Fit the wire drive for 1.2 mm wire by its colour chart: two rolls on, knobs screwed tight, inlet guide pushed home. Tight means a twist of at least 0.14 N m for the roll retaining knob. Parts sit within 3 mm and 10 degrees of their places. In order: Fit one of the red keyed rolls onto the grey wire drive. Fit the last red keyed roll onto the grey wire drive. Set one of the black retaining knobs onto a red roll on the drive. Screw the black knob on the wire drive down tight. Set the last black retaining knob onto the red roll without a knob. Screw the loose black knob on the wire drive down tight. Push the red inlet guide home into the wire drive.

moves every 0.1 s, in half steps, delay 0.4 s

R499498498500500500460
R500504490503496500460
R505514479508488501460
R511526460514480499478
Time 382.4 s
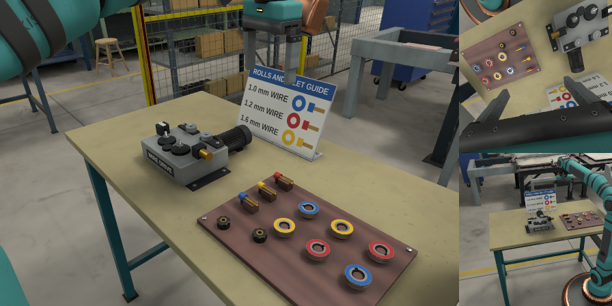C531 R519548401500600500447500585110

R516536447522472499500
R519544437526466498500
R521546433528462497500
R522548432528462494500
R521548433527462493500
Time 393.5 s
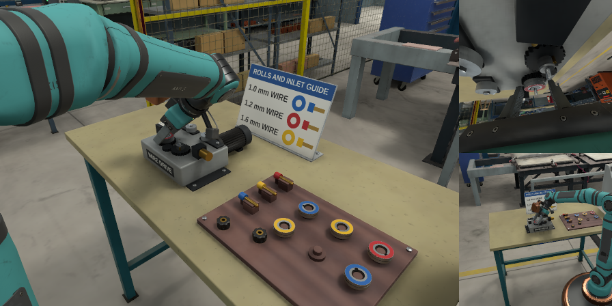C531 R456596433439573531455501410050

R599460416500542500500
R606472411500548500500
R609480409500550500500
R609486409500550500500
R610490410502550499500
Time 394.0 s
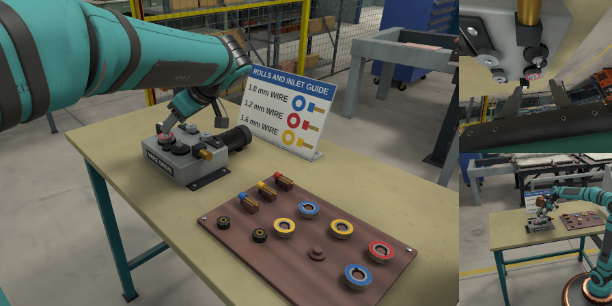C531 R466585426442573536447500415054

R610496410502552499500
R612498409502552499500
R611502408500552500500
R612504409500550500500
R611506408500550500500
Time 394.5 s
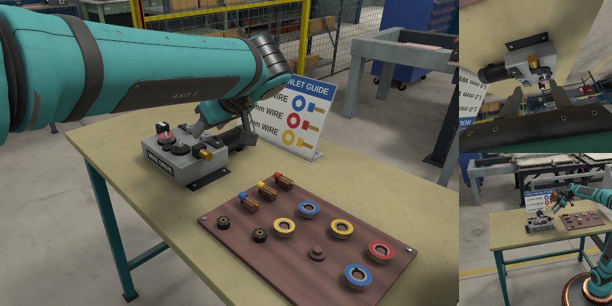C531 R491580405459572556419500441054

R612508409499550498500
R612510409499552498500
R609512409499552498500
R609514409502552499500
R610516410500550497500
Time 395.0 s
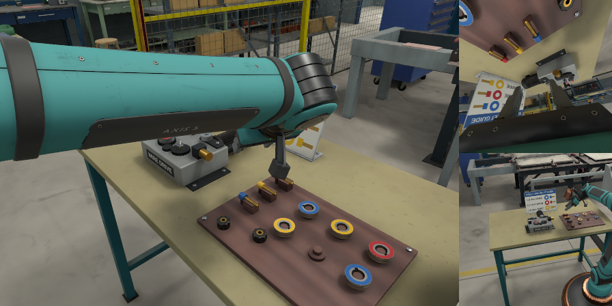C531 R512581389479571567404500471054

R612520409500550497500
R610524410499550498500
R607526413500550500500
R597528420500546500500
R584528429499540498500
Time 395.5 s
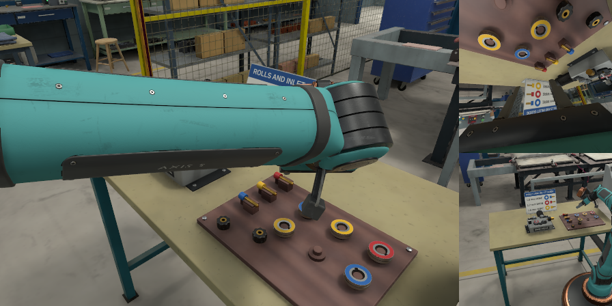C531 R536583370504571571400499507054

R566524445499532498500
R548518460499524498500
R531512475500516497500
hold
R504502495
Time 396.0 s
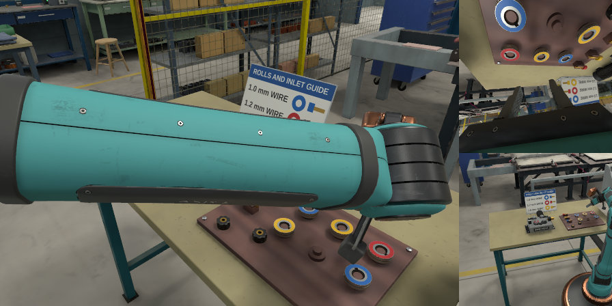C531 R558589353527570565408499539054

R499500498500502500500
hold
hold
R497512500
R497526500
